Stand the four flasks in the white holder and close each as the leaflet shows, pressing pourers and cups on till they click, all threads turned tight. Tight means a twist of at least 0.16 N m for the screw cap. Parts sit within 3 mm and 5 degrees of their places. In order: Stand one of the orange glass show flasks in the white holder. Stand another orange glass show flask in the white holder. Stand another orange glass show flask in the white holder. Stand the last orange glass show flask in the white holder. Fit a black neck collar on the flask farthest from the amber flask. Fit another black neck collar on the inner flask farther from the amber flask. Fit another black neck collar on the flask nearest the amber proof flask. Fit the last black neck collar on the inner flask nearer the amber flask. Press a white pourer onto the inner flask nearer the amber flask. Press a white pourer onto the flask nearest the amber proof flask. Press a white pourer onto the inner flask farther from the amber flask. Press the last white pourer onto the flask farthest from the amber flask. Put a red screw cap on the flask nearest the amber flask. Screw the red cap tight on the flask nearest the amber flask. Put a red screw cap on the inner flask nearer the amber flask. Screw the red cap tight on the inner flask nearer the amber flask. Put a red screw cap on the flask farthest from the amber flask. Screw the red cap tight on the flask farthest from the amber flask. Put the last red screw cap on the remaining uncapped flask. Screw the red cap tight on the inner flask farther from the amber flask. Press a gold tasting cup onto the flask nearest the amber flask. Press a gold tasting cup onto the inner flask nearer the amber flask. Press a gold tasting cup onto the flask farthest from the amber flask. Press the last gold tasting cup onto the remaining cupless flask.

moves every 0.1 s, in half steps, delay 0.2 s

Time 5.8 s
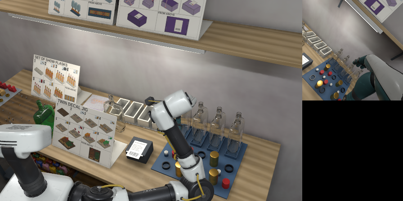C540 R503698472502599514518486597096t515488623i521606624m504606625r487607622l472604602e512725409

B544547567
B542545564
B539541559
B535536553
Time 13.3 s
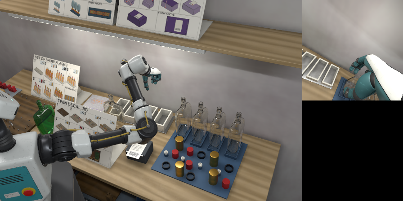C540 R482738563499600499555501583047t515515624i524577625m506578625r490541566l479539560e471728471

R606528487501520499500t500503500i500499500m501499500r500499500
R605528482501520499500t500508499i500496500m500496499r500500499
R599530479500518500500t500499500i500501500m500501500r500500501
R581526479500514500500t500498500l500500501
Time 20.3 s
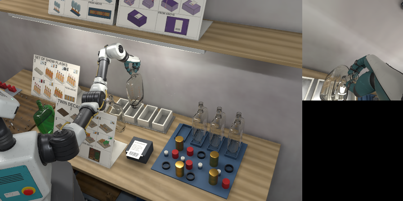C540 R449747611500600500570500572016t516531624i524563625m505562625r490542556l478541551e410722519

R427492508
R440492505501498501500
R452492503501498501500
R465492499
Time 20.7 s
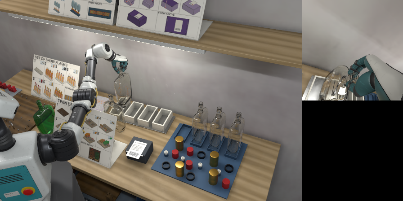C540 R432747615500600500568500573016t516531624i524563625m505562625r490542556l478541551e400720520

R476490497
R483492496
hold
hold
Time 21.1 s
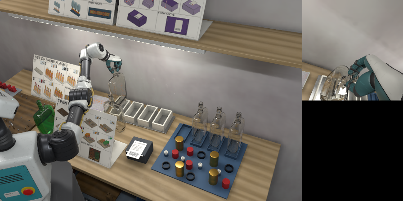C540 R424747616500600500568500573016t516531624i524563625m505562625r490542556l478541551e397719520

R498490494
hold
hold
hold
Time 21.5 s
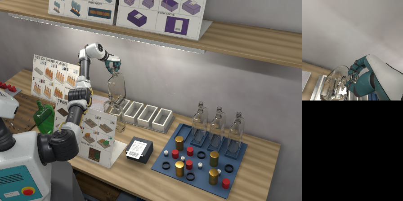C540 R423747616500600500568500573016t516531624i524563625m505562625r490542556l478541551e396719520

hold
R501490492
hold
R499490493
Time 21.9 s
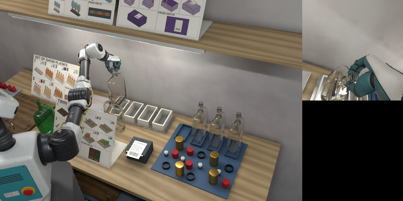C540 R423747616500600500568500573016t516531624i524563625m505562625r490542556l478541551e396719520

hold
R498490494
hold
R496496493
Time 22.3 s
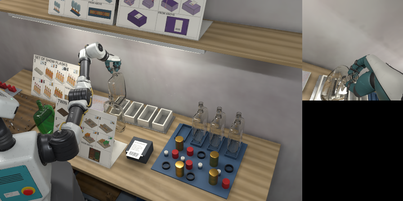C540 R423747616499600500568500573016t516531624i524563625m505562625r490542556l478541551e396719520

R494506490500498500500
R492514491
R496518493t501526490r500501500
R498524494
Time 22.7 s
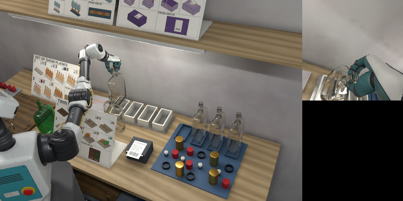C540 R423748616499600500568500574016t516531624i524563625m505562625r490542556l478541551e396721520

R498532494
R498538494
R499538496
R499534496
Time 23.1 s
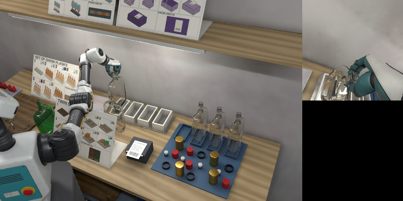C540 R423755615499600500567501574016t515531624i524563625m505562625r490543556l478541551e396726519

R499524496501500499500
R498512494
hold
R498492494
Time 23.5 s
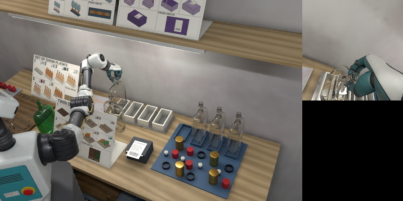C540 R423764615500600500567500574016t515531624i524563625m505562625r490543556l478541551e396731518

hold
hold
R499496496t501514496i499493498m500493497
Rt500499500i500499500m500499500
Rt500498500i500502500m500502500
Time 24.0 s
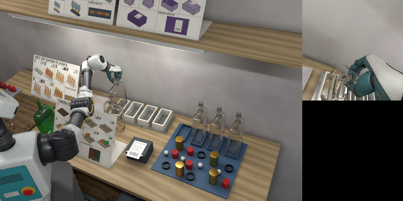C540 R423764615500600500567500574016t515531624i524563625m505562625r490543556l478541551e396731518

Rt500496500i500504500m500504500
Rt500490500i500511500m500511500r500499502l500499501
Ri500512500m500511500r500500504l501498505
Ri499508500m501507500r500499504l500499504
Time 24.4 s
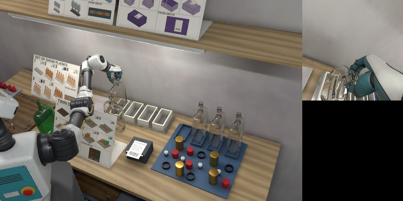C540 R423764615500600500567500574024t515527624i525567625m506566625r490543556l478541551e396731518

Rt500498500i499501500r500497504l500499503
Rr500498504l501499504
Rr500499505l501499504
Rl501500504
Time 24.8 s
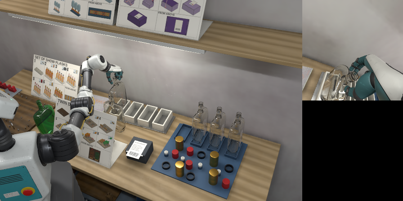C540 R423764615500600500567500574041t515519624i524576625m506575625r490541561l478540555e396731518

Rl500500502
hold
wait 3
R499496499
hold
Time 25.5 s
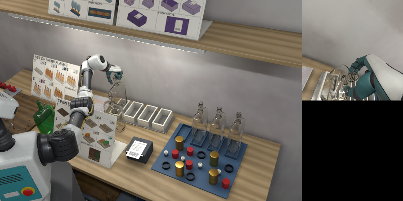C540 R423764615500600500567500574040t515519624i524574625m506575625r490540566l478539560e396731518

R497496497
hold
hold
R499480496
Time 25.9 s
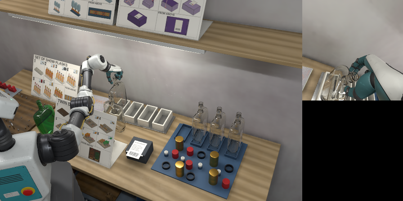C540 R423765616500600500567500574040t515519624i524574625m506575625r490540566l478539560e396730518

R499464496
R499444496
R499438496
R497442497
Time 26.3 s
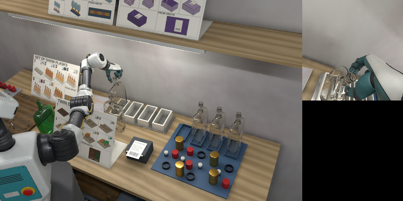C540 R423761615500600500567500574040t515519624i524574625m506575625r490540566l478539560e396729518

R499456496
R499474496
hold
hold
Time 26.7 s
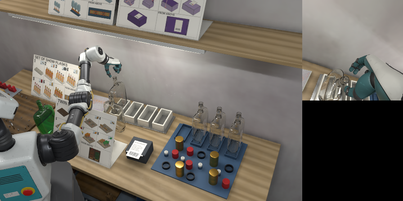C540 R423751615500600500567500574040t515519624i524574625m506575625r490540566l478539560e396724519

hold
B498498500
B492492500
B484485501
R505494490 B477479501
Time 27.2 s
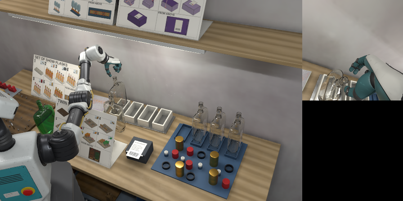C540 R423751615500600500567500574040t515519624i524574625m506575625r490540566l478539560e398723518

B472475500
B471474500
B474476500
B480481501
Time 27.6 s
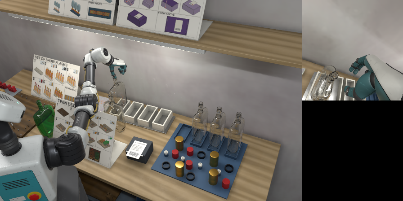C540 R433750608500600500567500574040t515519624i524574625m506575625r490540566l478539560e407724512

B488489501
hold
hold
hold
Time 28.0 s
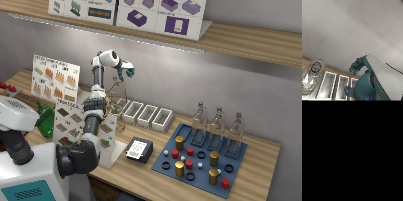C540 R443750600500600500567500574040t515519624i524574625m506575625r490540566l478539560e415722505

hold
hold
hold
hold
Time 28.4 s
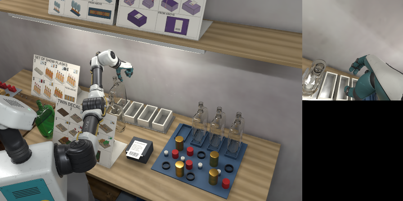C540 R441751602500600500567500574040t515519624i524574625m506575625r490540566l478539560e415723505

hold
hold
hold
hold
